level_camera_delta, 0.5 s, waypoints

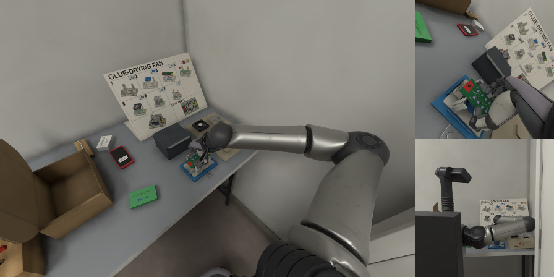R -36 466 372, 0 100 0, -67 0 74, 21, tips 14 16 91, 14 61 92, 5 38 53, -8 36 47. Base. Head -27 44. Camera 513, 0 70 72, 100 0 0

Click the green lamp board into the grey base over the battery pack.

R500506500500500500485t500508497i501491497m500500500r500500500 B500500500
